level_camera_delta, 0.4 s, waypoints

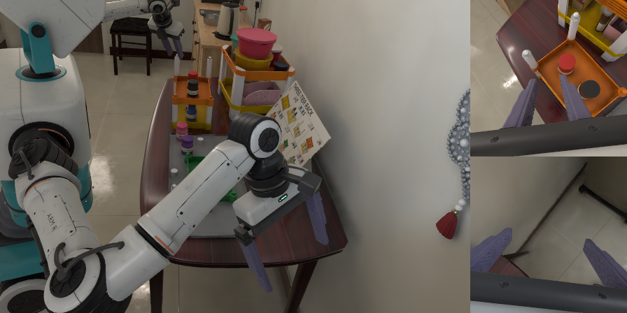R 168 517 429, 41 91 -10, -75 27 -60, 128. L -180 565 1482, 21 86 46, 91 0 -42, 40. Base. Camera 1626, 7 58 81, 99 -12 0

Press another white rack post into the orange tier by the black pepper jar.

R500500500 L511522352495507503500 B500500500
